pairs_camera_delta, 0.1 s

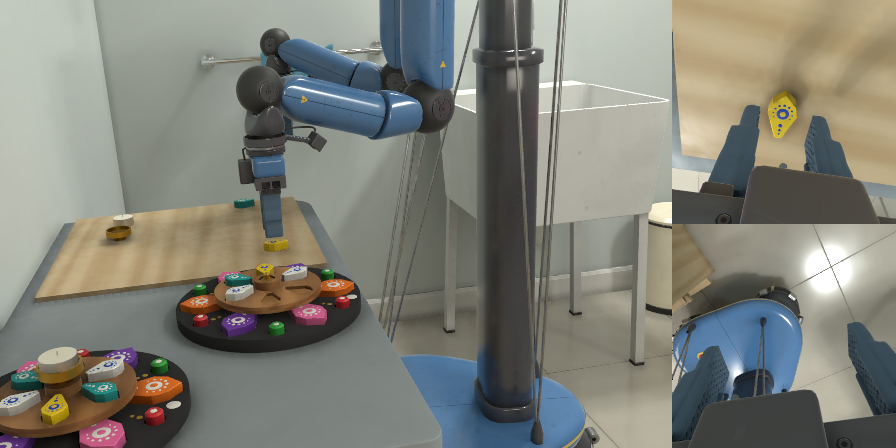R -132 -223 1848, 6 95 30, 14 -30 94, 94. L -105 3 1216, 6 95 29, -18 -28 94, 37. Base. Camera 1207, -6 -95 -30

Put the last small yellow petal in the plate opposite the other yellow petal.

R: position x=+0 y=+0 z=+0 | L: position x=+0 y=+7 z=+1 | base forward=+0 left=+0 turn_left=+0.0
